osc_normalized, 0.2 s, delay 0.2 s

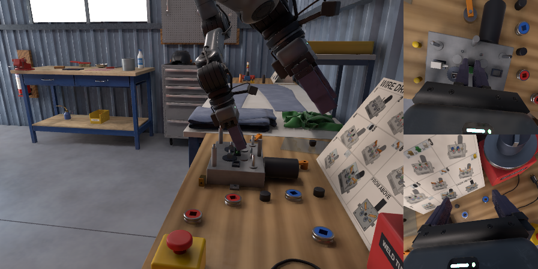R 440 -223 257, 59 -16 -79, -26 -97 0, 94. L 282 -1 79, 41 0 -91, -1 -100 0, 15. Base. Camera 291 -775 359, -15 94 -31, 99 16 0

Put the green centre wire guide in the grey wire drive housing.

[-0.156, 0.060, -0.049, -0.119, 0.144, 0.231, -0.15, -0.001, 0.012, 0.044, -0.007, -0.001, 0.008, 0.36, 0.000, 0.000, 0.000]
